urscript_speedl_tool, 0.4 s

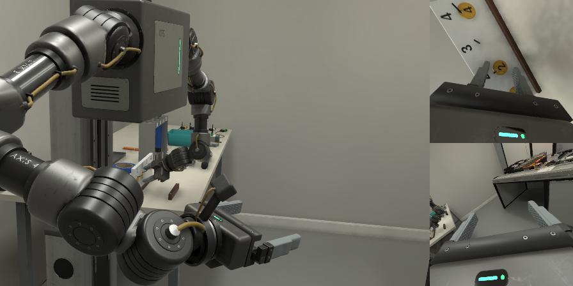R 87 264 632, 71 11 69, 68 14 -72, 110. L -262 538 1763, -73 50 46, 7 73 -68, 50. Camera 1409, 1 22 98, 100 -5 0

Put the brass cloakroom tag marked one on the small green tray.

speedl(in_tool([0.000, 0.000, 0.000, 0.00, 0.00, 0.00]), a=5) # right
rq_move(0) # right
speedl(in_tool([0.012, 0.011, -0.041, 0.00, -0.04, 0.05]), a=5) # left
rq_move(139) # left
